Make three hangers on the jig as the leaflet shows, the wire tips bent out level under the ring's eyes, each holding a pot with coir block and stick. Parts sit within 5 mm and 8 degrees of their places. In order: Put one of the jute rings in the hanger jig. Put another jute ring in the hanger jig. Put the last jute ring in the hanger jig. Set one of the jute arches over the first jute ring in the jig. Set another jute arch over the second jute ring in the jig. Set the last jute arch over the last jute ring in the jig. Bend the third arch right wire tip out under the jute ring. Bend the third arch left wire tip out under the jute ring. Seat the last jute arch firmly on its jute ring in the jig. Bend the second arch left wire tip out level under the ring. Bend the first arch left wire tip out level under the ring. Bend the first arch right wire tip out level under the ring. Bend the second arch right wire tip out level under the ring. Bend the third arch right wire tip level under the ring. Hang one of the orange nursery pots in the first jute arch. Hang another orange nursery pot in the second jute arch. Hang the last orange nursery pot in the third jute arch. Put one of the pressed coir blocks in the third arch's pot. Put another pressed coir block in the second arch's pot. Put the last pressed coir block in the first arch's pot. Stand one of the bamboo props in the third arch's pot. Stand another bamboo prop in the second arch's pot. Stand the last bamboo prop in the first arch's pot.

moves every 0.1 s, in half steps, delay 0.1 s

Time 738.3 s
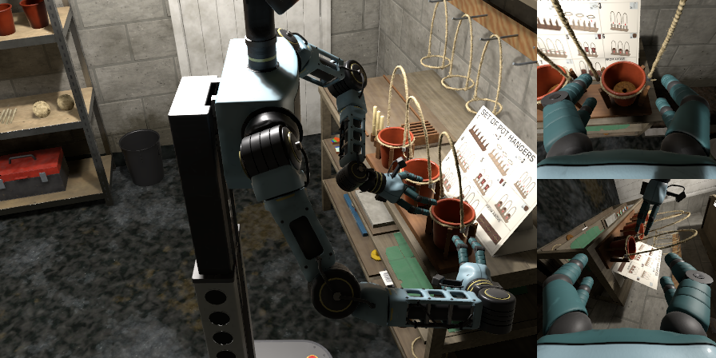C535 R589726475501538593519409537100t519442631i519558631m481558631r481442631e512691431 L586737553589544511512501401089t519553631i519447631m481447631r481552631e539675615

B492536500
L498500513497500499500 B489546500
B487554500
B486559501
B486560501
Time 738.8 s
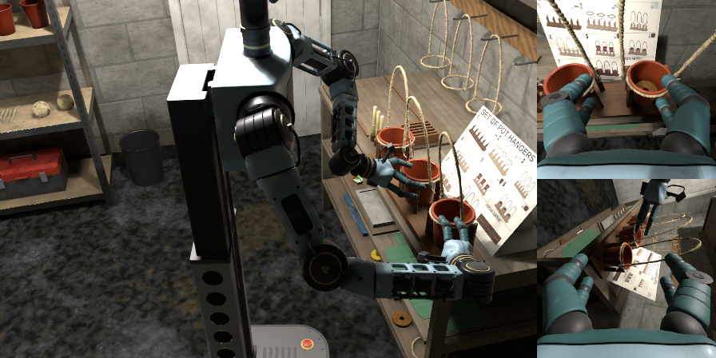C535 R584725499501538592519409537100t519442631i519558631m481558631r481442631e507691457 L581737577589544511513500401089t519553631i519447631m481447631r481552631e534675642

B486558500
B488553500
B489546500
B491536500
B494524500
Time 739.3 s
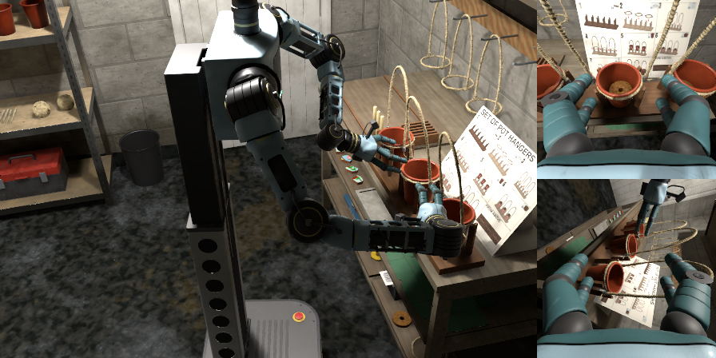C535 R578725529501538592519409538100t519442631i519558631m481558631r481442631e502691485 L576737607589544511513499401089t519553631i519447631m481447631r481552631e529675669

B498512501
hold
hold
hold
L496498505
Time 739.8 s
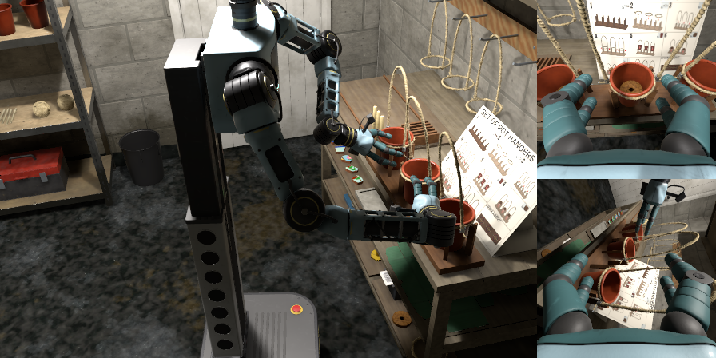C535 R578726533501538592519409537100t519442631i519558631m481558631r481442631e502691488 L575737611589544511513500401089t519553631i519447631m481447631r481552631e528675672

hold
hold
hold
hold
hold
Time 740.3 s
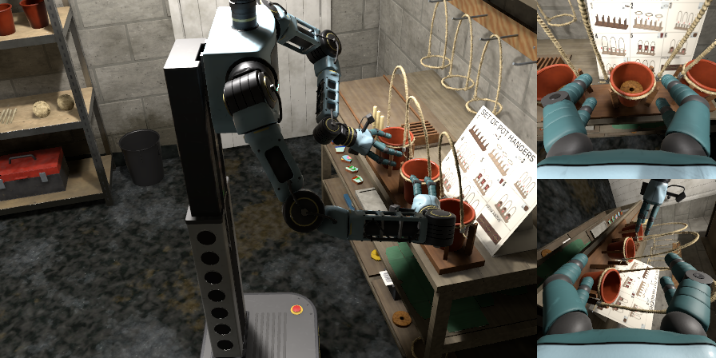C535 R578725533501538592519409537100t519442631i519558631m481558631r481442631e502691488 L575736612589544511513500401089t519553631i519447631m481447631r481552631e528675672

hold
hold
L494500525499498498500t500498500i500502500m500503500r500498500
L489500548501496497500t500488500i500511500m500513500r500488500
L484500579501496495500
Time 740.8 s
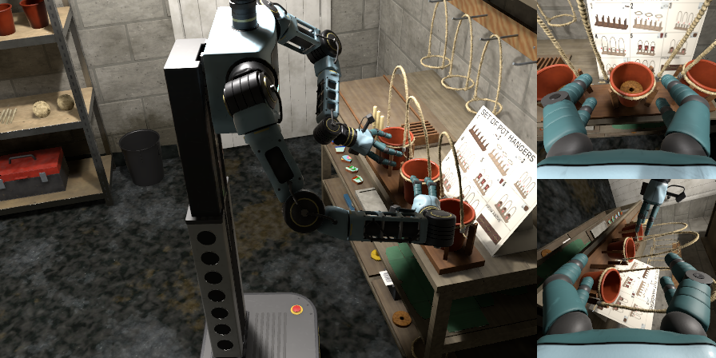C535 R578725533501538592519409537100t519442631i519558631m481558631r481442631e502691488 L575736613589544512513500401087t519552631i519448631m481449631r481551631e527675674

L478500601503494494500t500489500i500511500m500512500r500488500
L475502619502492492500t500489500i500511500m500512500r500488500
L474502629502492492500t500488500i500511500m500512500r500488500
L472502635502492492500t500488500i500511500m500512500r500488500
L472502637502492492500t500488500i500512500m500512500r500488500
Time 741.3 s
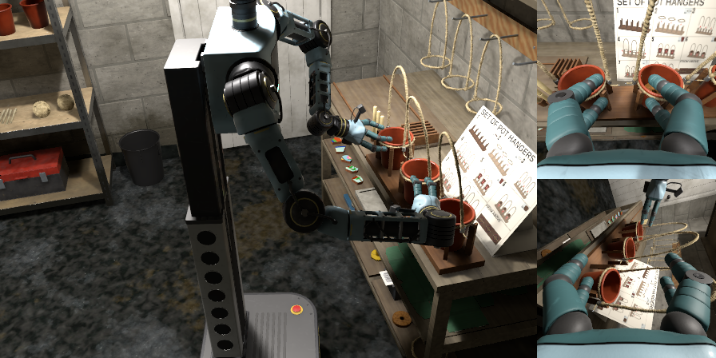C535 R578725533501538592519409537100t519442631i519558631m481558631r481442631e502691488 L571737632590540516517500401054t519534631i519464632m481466631r481535631e521670686

L472502637502490492500t500489500i500512500m500511500r500488500
L471502636502490492500t500494500i500508500m500505500r500494500
L472502635501490490500t500496500i500506500m500505500r500495500
L477504634503490489500t500497499i500505499m500504499r500496499
L492508625504490491500t500493498i500509497m500509497r500491497
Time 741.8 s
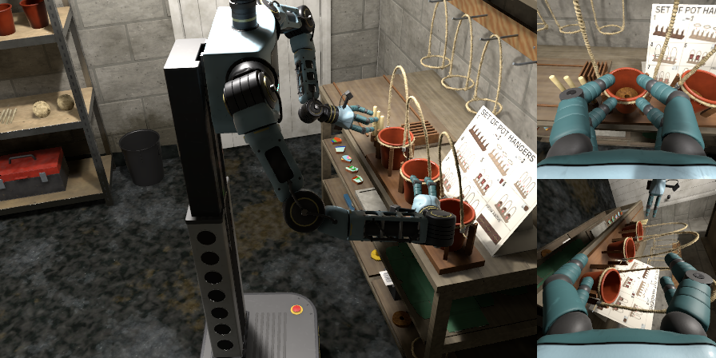C535 R578725533501538592519409537100t519442631i519558631m481558631r481442631e502691488 L566737660591534521523500403026t519520631i519478632m481479631r481521631e508661699

L509512613504490491500t499500500i500502500m500501500r500499500
L531518596502492492500t500502501
L547522579502492492500t500503501
L550522561501492495500
L543518545501494495500i500499500
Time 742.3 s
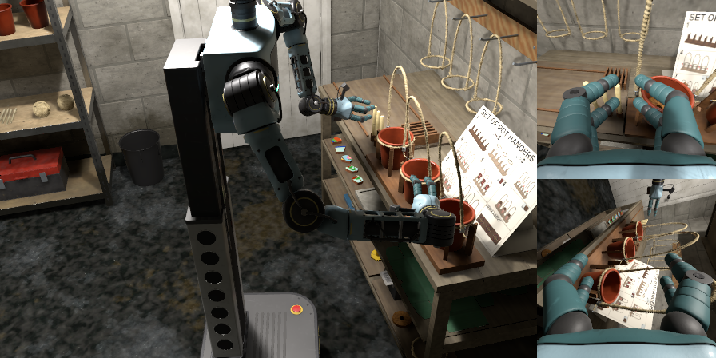C535 R578725533501538592519409537100t519442631i519558631m481558631r481442631e502691488 L570741685592527528529500404021t518519631i519482631m481482631r481518631e503659702

L525510527
hold
L502500503500498500500
hold
hold
